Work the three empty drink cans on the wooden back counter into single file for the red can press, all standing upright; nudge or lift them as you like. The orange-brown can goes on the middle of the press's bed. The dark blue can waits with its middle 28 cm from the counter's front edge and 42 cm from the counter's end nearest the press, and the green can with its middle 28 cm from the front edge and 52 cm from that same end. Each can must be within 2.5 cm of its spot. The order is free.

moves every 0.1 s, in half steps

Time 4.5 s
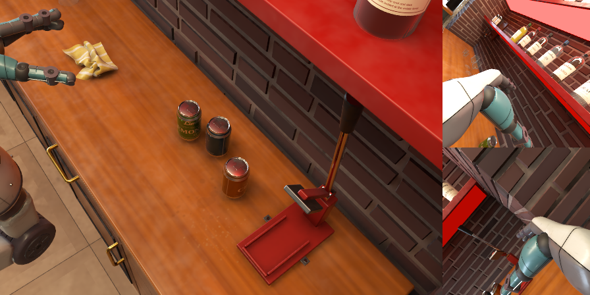C555 R521674264500510599600494501119t521486652i530630654m506630655e469766149 L437624383593509536535506407119t521513652i530370654m506370654e396736346

hold
L509508500501502502500t500497501i500503501m500504500
L524520503500506504500t500496501i500505501m500505500
L539534507502510508500t500496501m500505500
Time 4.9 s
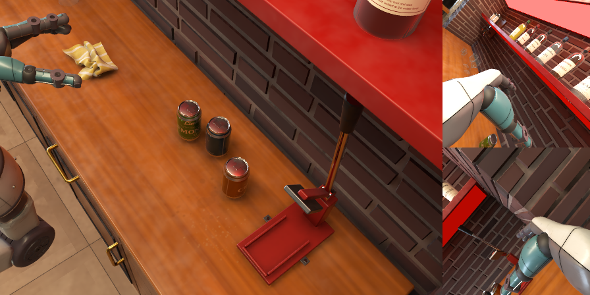C555 R521674264500510599600494501119t521486652i530630654m506630655e469766149 L440626384594512533532507406115t522510653i530375655m506374654e395738345

L551544507502514513500t500496501i500505500m500505500
L558550508502518517500t500495500i500504500m500505500
L565554509504522521500t500492502i500503501m500502501
L566554511505526522500t500500499i500501500m500501500e471516504
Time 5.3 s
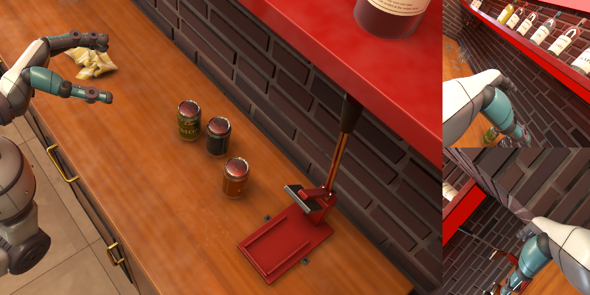C555 R521674264500510599600494501119t521486652i530630654m506630655e469766149 L454638385595524520517513402104t522504654i530379655m506378655e392743342

L564554510503528523500t500501500i500499500
L559550510503526523500t500494501i500504501m500503500
R500500500 L557546511506526524500t499500500i500500499m500501500
L557546511506528524500t500497500i500501500m500501500
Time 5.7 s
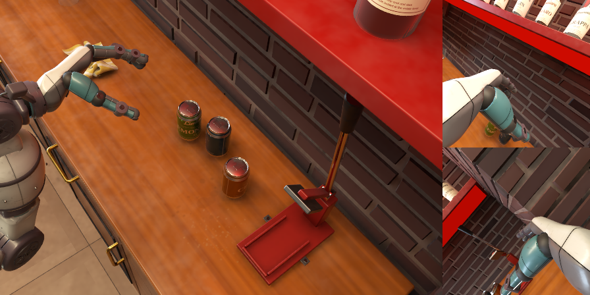C555 R521674264500510599600494500119t521486652i530630654m506630655e469766149 L467650387591541502495517402101t521502654i530381655m506380655e387744344

L556546509503528523500t500493501i500504501m500503500
L556544509503526523500t500503499i500499500m500499500
L556542509506526524500t500504499i500498499
L556542509506526524500m500498500
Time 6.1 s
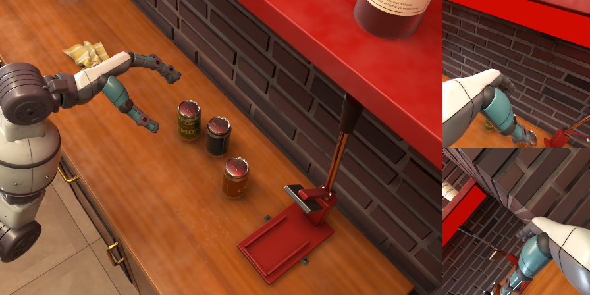C555 R521674264500510599600494500119t521486652i530630654m506630655e469766149 L479660388581557486472517406103t521503654i530380655m506380655e385741348

L556542509503526523500
L559544510503526523500
L561546509506528524500
L563546508505526522500
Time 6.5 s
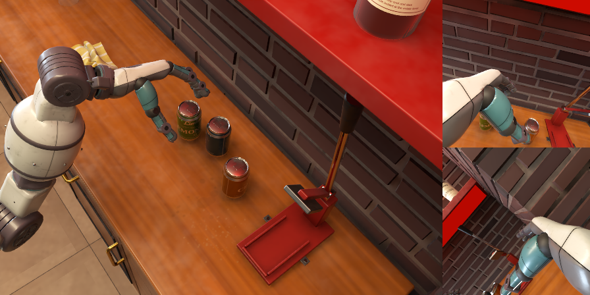C555 R521674264500510599600494500119t521486652i530630654m506630655e469766149 L492671389565572473450513414104t521504653i530380655m506380655e387734352

L563548508503524523500
R500500500 L562548506504524521500
L559548506505522518500
L553548502504518516500
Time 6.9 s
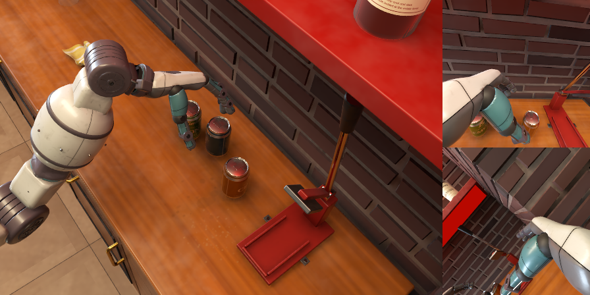C555 R521674264500510599600494500119t521486652i530630654m506630655e469766149 L504682390547581465435505424104t521504653i530380655m506380655e392727355

L546544499503514514500
L539540493504512512500
L529536490502508508500
L517532489501506506500
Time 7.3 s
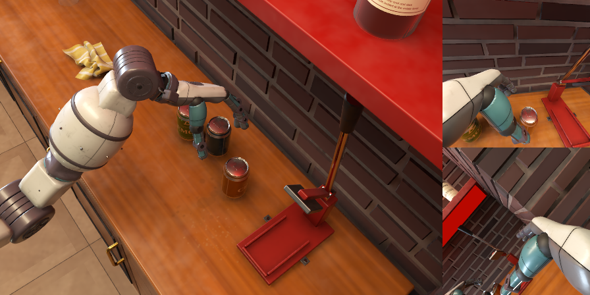C555 R521674264500510599600494500119t521486652i530630654m506630655e469766149 L512691389537585463429500430104t521504653i530380655m506380655e397724354

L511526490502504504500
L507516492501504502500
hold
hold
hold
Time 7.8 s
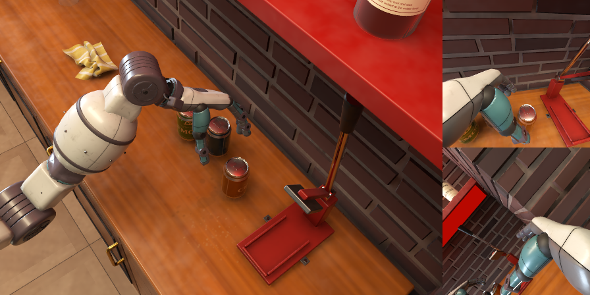C555 R521674264500510599600494500119t521486652i530630654m506630655e469766149 L513694387535586462427500432104t521504653i530380655m506380655e397725353

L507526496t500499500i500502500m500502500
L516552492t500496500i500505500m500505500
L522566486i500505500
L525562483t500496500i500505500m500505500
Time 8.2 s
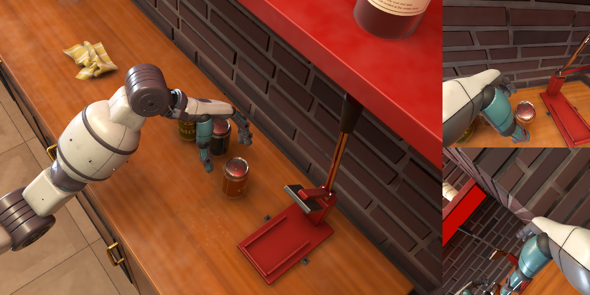C555 R521674264500510599600494500119t521486652i530630654m506630655e469766149 L516703386535586462427500432096t522501654i530384655m506384655e397729350

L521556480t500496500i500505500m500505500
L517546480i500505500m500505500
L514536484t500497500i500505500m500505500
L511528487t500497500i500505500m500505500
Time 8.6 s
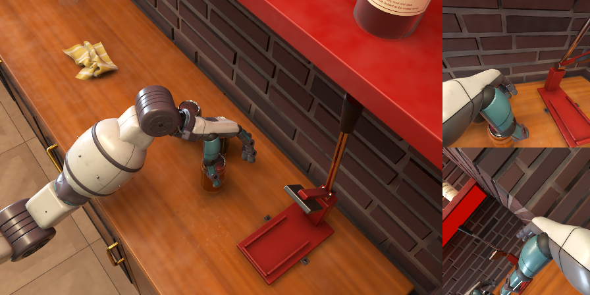C555 R521674264500510599600494501119t521486652i530630654m506630655e469766149 L520713382535586462427500432086t522496654i530390655m506390655e396735346

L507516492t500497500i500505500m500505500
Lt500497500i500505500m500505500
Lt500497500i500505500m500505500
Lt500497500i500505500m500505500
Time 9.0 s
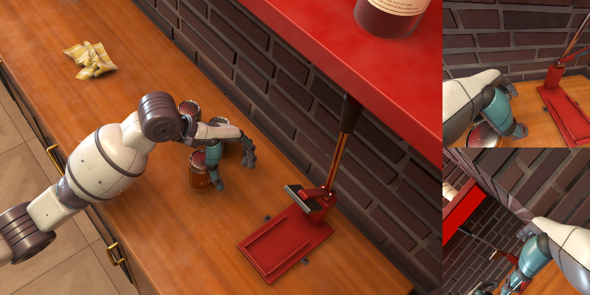C555 R521674264500510599600494500119t521486652i530630654m506630655e469766149 L521715381535586462427500432076t522493654i530397655m506396655e396736346

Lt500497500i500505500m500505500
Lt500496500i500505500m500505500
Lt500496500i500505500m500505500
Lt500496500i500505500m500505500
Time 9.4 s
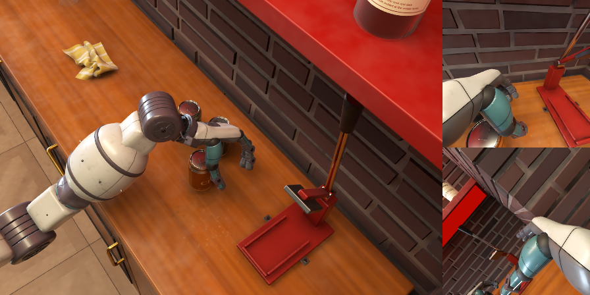C555 R521674264500510599600494500119t521486652i530630654m506630655e469766149 L521715381535586462427500432066t522489654i530403655m506403655e396736346

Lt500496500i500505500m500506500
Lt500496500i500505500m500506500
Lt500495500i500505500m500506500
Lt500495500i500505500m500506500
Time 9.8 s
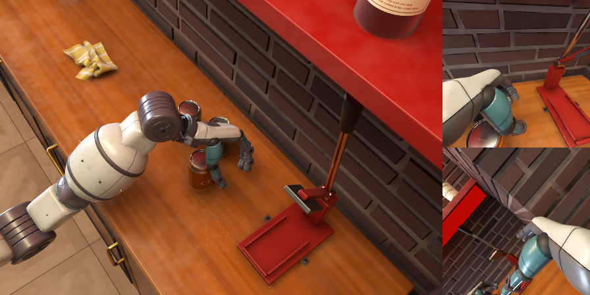C555 R521674264500510599600494501119t521486652i530630654m506630655e469766149 L521715381535586462427500432054t522484654i529410655m506410655e396736346

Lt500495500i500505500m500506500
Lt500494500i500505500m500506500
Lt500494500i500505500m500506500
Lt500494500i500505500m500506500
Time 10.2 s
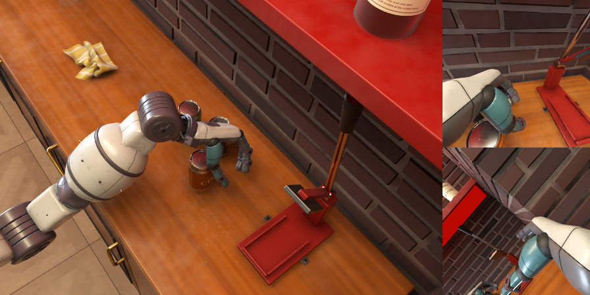C555 R521674264500510599600494501119t521486652i530630654m506630655e469766149 L521715381535586462427500432040t522477654i529416655m506418655e396736346

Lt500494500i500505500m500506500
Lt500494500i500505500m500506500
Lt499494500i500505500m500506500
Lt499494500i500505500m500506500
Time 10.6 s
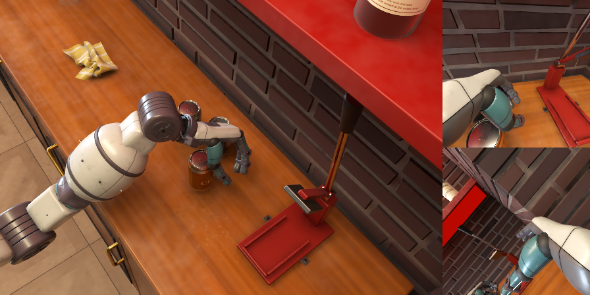C555 R521674264500510599600494501119t521486652i530630654m506630655e469766149 L521715381535586462427500432026t522470654i529422655m506426655e396736346

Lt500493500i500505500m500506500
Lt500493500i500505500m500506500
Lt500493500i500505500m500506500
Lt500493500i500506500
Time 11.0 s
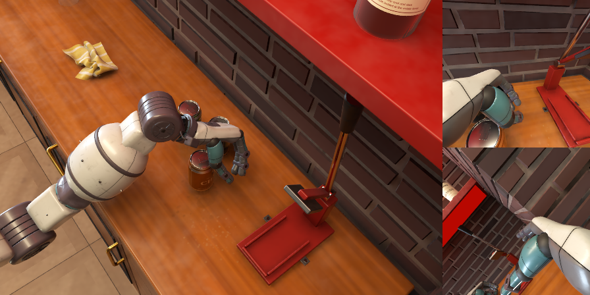C555 R521674264500510599600494500119t521486652i530630654m506630655e469766149 L521715381535586462427500432010t521462654i529429655m506433655e396736346

Lt500493500i500506500
Lt500493500i500505500
L500496500t500499499i500495499m500492499
L504482500t500505499i500490499m500489499
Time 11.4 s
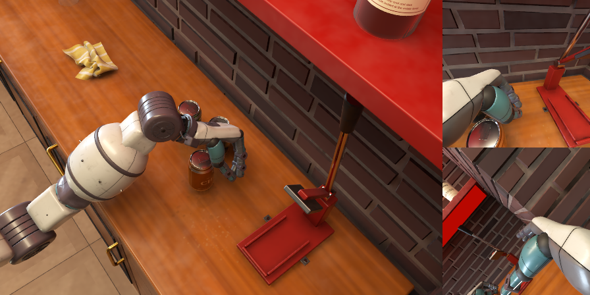C555 R521674264500510599600494501119t521486652i530630654m506630655e469766149 L521715381535586462427500432000t522454654i529434655m506434655e396736346

L508464498500498500500t500509500i500487500m500487500
L512448496t500511500i500488500m500488500
L506442495501492502500t500511500i500489500m500489500
L492442497503480501500t500511500i500489500m500489500
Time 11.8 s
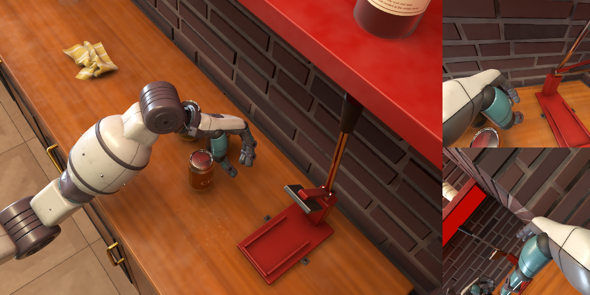C555 R521674264500510599600494500119t521486652i530630654m506630655e469766149 L522705380536586463429500430028t521466653i529418654m506417654e401730347

L475456499500472500500t500511500i500489500m500489500
L462472501500470500500t500511500i500489500m500489500
L457488504501470502500t500512500i500489500m500490500
L457498504501468502500t500512500i500489500m500490500
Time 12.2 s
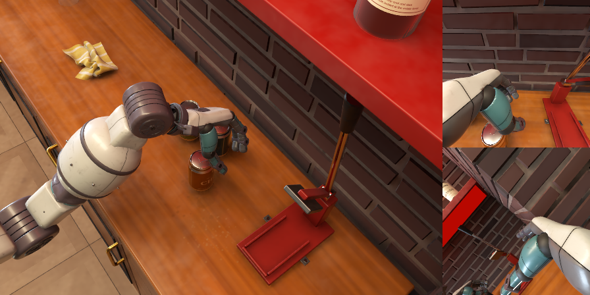C555 R521674264500510599600494501119t521486652i530630654m506630655e469766149 L516698381543586473446500416056t521480653i529403654m506403654e398732347

L459502503501468502500t500511500i500490500m500490500
L459502503501470502500t500511500i500490500m500489500
L459502503500470504500t500511500i500490500m500489500
L461502502500470504500t500511500i500489500m500489500
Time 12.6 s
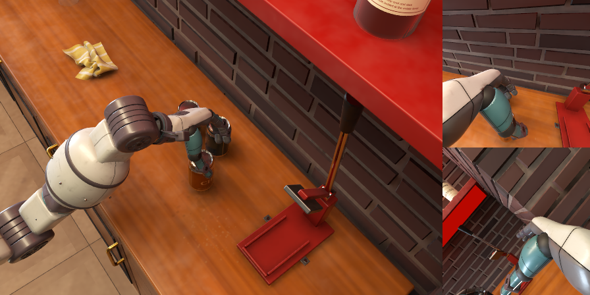C555 R521674264500510599600494501119t521486652i530630654m506630655e469766149 L507698382548586484468500405084t521494653i529390654m506389654e395736346

L462500501502470504500e487506502
L462502501501472502500
L463502503499474503500
L466502504499476503500
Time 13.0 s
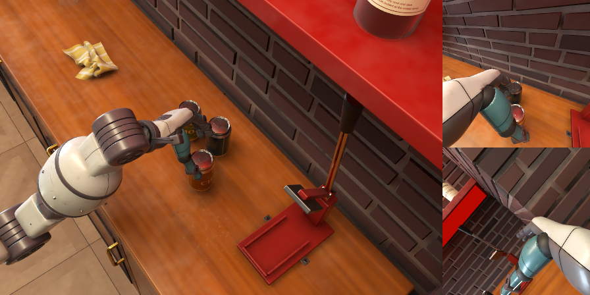C555 R521674264500510599600494501119t521486652i530630654m506630655e468766149 L498698383550586494489500401099t521502653i530382654m506382654e393738346

L469500505502480504500
L471502504502484504500
L472502503499486503500
L476502501498490501500
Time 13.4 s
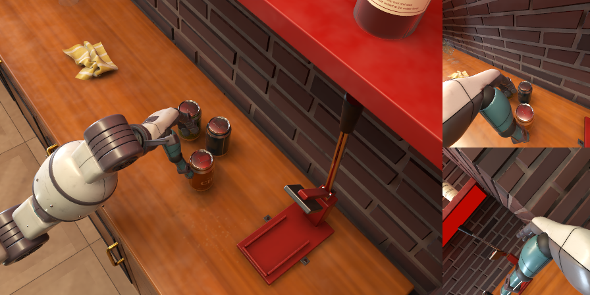C555 R521674264500510599600494501119t521486652i530630654m506630655e469766149 L492698384550587501502500400099t521502653i530382654m506382654e391739346

L481500503501492502500
L490500503501496502500
hold
hold
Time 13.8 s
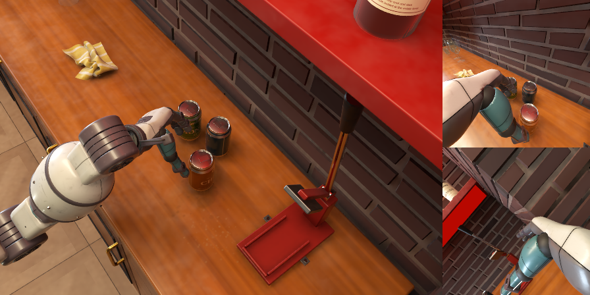C555 R521674264500510599600494501119t521486652i530630654m506630655e469766149 L489698385549587503506500400099t521502653i530382654m506382654e390740346

L511522499t500499500i500502500m500501500
L522544500t500495500i500505500m500505500
L527554500i500506500e491520487
L528550501t500495500i500506500m500505500e492518488
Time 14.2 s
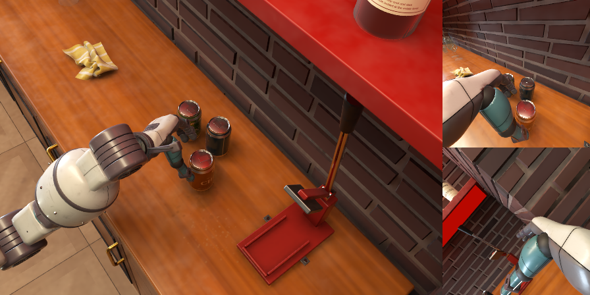C555 R521674264500510599600494500119t521486652i530630654m506630655e468766149 L493705385549587503506500400091t521498653i529387654m506386654e389743344

L523546502t500495500i500506500m500505500e495518487
L522540500t500495500i500506500m500505500e498516487
L518532500t500495500i500506500m500505500
L513524500t500496500i500506500m500505500
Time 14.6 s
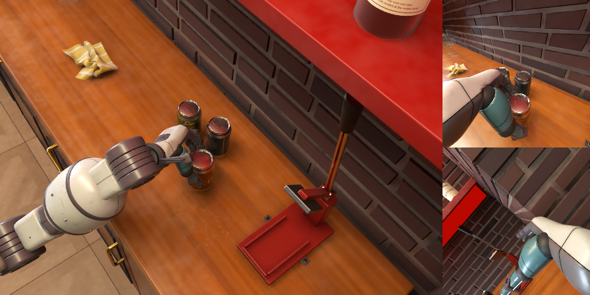C555 R521674264500510599600494500119t521486652i530630654m506630655e469766149 L498714385549587503506500400078t521492653i529395654m506392654e389746341

L507514501t500496500i500506500m500505500
Lt500496500i500505500m500505500
Lt500496500i500505500m500505500
Lt500496500i500505500m500505500
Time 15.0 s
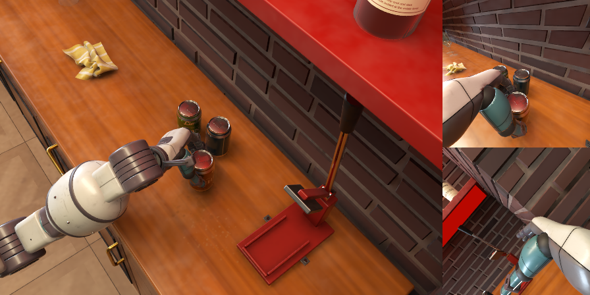C555 R521674264500510599600494500119t521486652i530630654m506630655e469766149 L499716385549587503506500400067t521487653i529401654m506399654e389747341

Lt500496500i500505500m500505500
Lt500501500i501500500m500505500
Lt500501500m499505500
Li500499500m499505500
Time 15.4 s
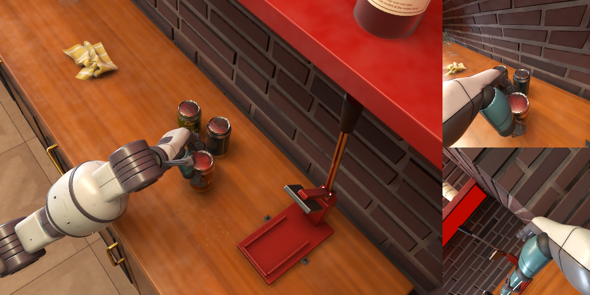C555 R521674264500510599600494500119t521486652i530630654m506630655e469766149 L499716385549587503506500400063t521487653i530403654m506405654e389747341

Lt500498500m499500500
Lt500494500i500503500
Lt500490500i500505500m501501500
Lt500490499i500506499m501503499
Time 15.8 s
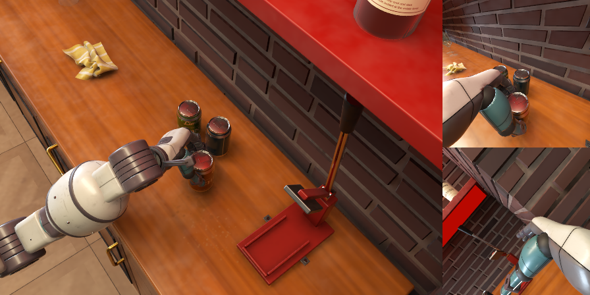C555 R521674264500510599600494500119t521486652i530630654m506630655e469766149 L499716385549587503506500400061t521486653i530403654m505404655e389747341

Lm501504499
Lt500490499i500507499m500506499
L500496500m500505499
L500484500
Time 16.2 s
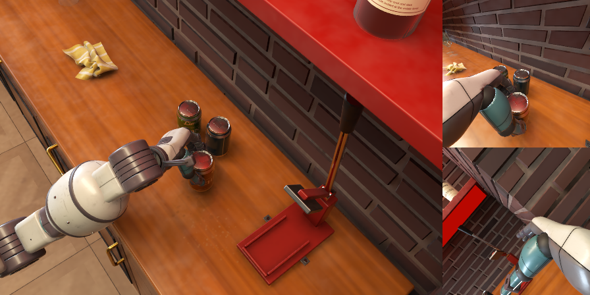C555 R521674264500510599600494500119t521486652i530630654m506630655e469766149 L499715385549587503506500400059t521485653i530405654m506406654e389747341

L502468499
L513458486
L528458472500502500500
L550472452500504500500e546476490
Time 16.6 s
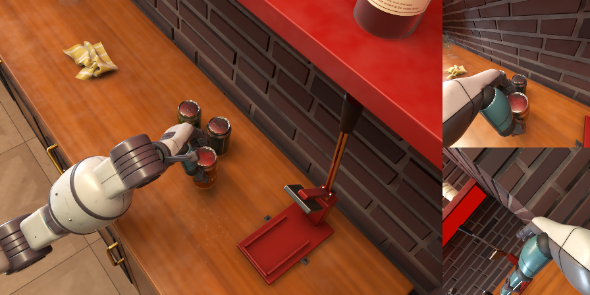C555 R521674264500510599600494500119t521486652i530630654m506630655e469766149 L502707382549587503505500400059t521485653i530405654m506406654e395742341

L565488438500506500500e546478485
L573498429500510500500e538472496
L575498428500510500500e531462511
L573500429500510500500e530458514
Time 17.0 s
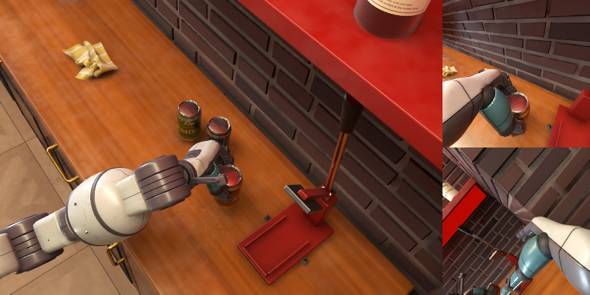C555 R521674264500510599600494500119t521486652i530630654m506630655e469766149 L517706367549587500499500400059t521485653i530405654m506406654e403736340

L573500429499510498500e529454512
L569500433499510498500e527452513
L563498438499510498500e528454510
L553500446497508499500e524454512
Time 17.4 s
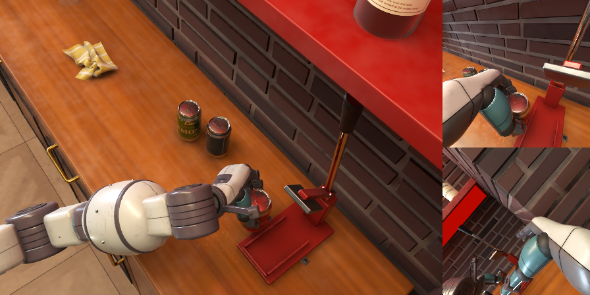C555 R521674264500510599600494500119t521486652i530630654m506630655e468766149 L532706353549587497493501400059t521485653i530405654m506406654e410726343

L548500453497506499500e522450516
L541500461e519452515
L535500467500504500500e517458511
L529498474e512464510
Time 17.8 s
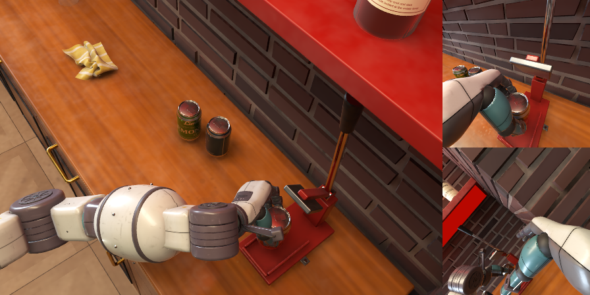C555 R521674264500510599600494500119t521486652i530630654m506630655e469766149 L542706343549587495490501401059t521485653i530405654m506406654e414716346

L521498480e509476504
L511500490497502499500
L503502496
hold
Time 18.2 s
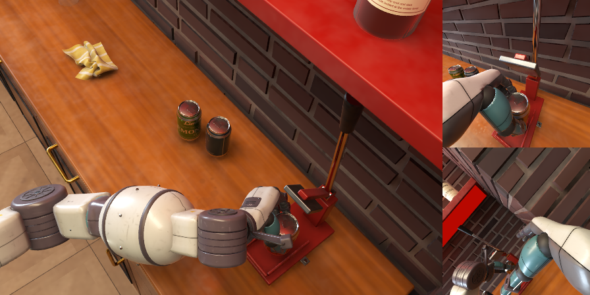C555 R521674264500510599600494500119t521486652i530630654m506630655e469766149 L545706341549587494488500401059t521485653i530405654m506406654e416712346

hold
L500510500
L503522501
L503526501
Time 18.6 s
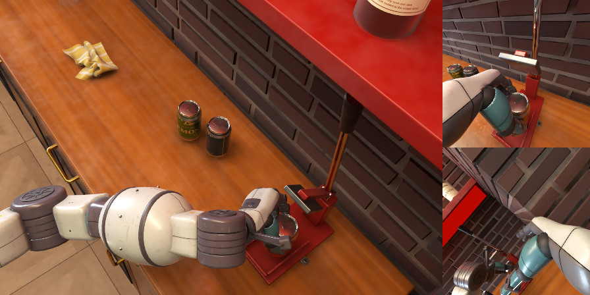C555 R521674264500510599600494501119t521486652i530630654m506630655e469766149 L545708341549587494488500401059t521485653i530405654m506406654e416714346

L503522501
L500518500
L498514501
hold
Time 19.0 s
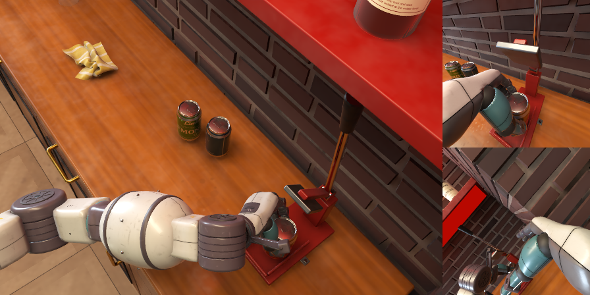C555 R521674264500510599600494501119t521486652i530630654m506630655e469766149 L545712341549587494488500401059t521485653i530405654m506406654e415716345

L500502500
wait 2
Lt501495500i500503500m500502500
L500498500t500499500i500501500m500501500
Lt500501500i500499500m500499500
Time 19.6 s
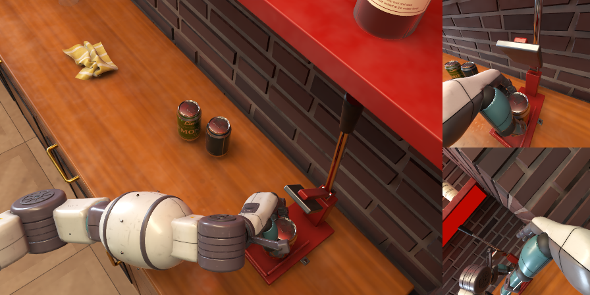C555 R521674264500510599600494501119t521486652i530630654m506630655e469766149 L545713341549587494488500401060t521485653i530404654m506405655e415716345

hold
Lt500501500i500499500m500499500
L500498500i500499500m500499500
L494488501t500505500i500494500m500495500
L486474503t500507500i500491500m500489500
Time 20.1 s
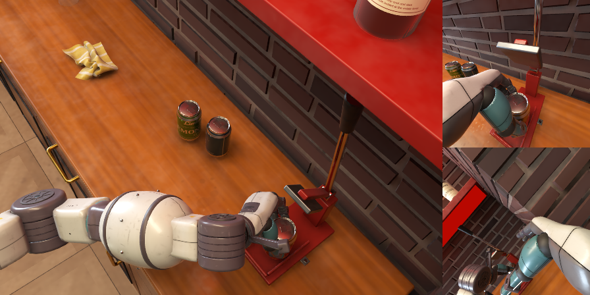C555 R521674264500510599600494501119t521486652i530630654m506630655e469766149 L545711341549587494488500401066t521488653i530401654m506403655e414716345

L477460503t500509500i500489500m500487500
L470450507t500509500i500489500m500487500e490478521
L461444525t500510500i500489500m500489500e482474530
L454446546t500506500m500492500e471476535
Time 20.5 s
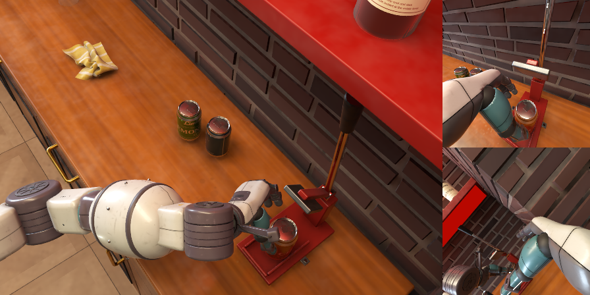C555 R521674264500510599600494501119t521486652i530630654m506630655e469766149 L538701343549587494488500401093t521500653i530386655m506386655e412712350

L453460567501504502500e457484540
L454474582501508502500t500499500e449488544
L455482593499508503500e442488545
L456484594498510501500
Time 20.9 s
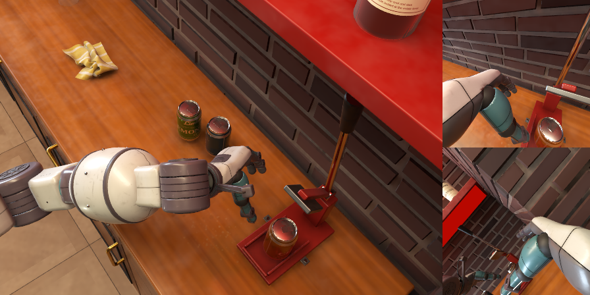C555 R521674264500510599600494501119t521486652i530630654m506630655e469766149 L528695360548588493484500401099t521502653i530383654m506382655e401709359

L456486594500510500500
L457492592501512502500
L457496592501512502500e439492534
L457502592501512502500e438492532
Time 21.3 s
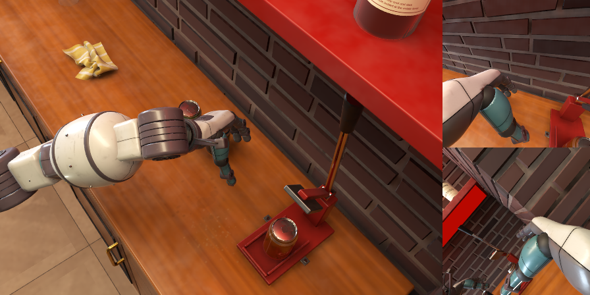C555 R521674264500510599600494501119t521486652i530630654m506630655e469766149 L518692380546588489475500403099t521502653i530383654m506382655e389707366

L458508589500510500500e441496526
L460512584500510500500
L463514577500510500500
L467512571500508500500
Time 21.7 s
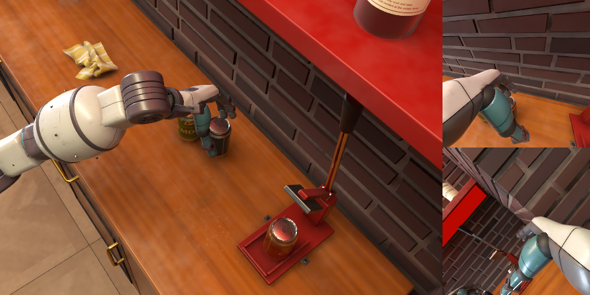C555 R521674264500510599600494501119t521486652i530630654m506630655e468766149 L509695398544589485467500405099t521502653i530383654m506382655e377707371

L471512562501504502500
L476510553500504500500
L478508545500504500500
L480506540e478494509
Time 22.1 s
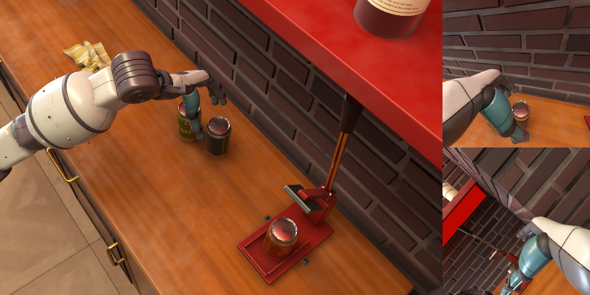C555 R521674264500510599600494501119t521486652i530630654m506630655e468766149 L504697410542589483464500407099t521502653i530383654m506382655e372707373

L486504530
L489504522500500500500
L495502512
hold
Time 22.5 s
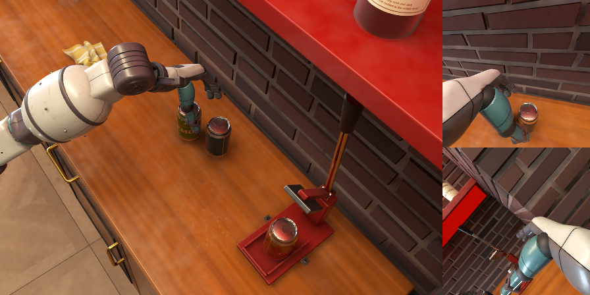C555 R521674264500510599600494501119t521486652i530630654m506630655e469766149 L501698415542589483463499407099t521502653i530383654m506382655e369706374

L500500500
hold
L502504499t501498500i500503500m500501500
L510520497t501495500i500506500m500505500
L520540494t500495500
